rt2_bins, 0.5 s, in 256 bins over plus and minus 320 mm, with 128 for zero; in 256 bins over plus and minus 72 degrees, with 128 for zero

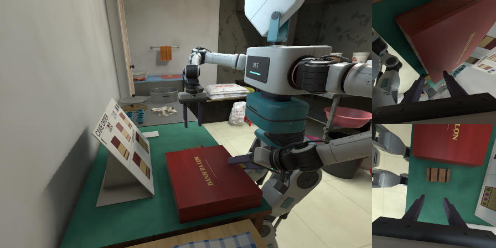R 409 -80 899, 0 0 -100, 99 13 0, 61. L 276 214 848, 40 -74 -54, 87 11 49, 60. Base. Camera 524 790 1260, -8 -92 -38, -99 10 -2

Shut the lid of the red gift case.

0 128 128 128 128 128 128 134 123 136 132 128 127 128 136 128 128 128
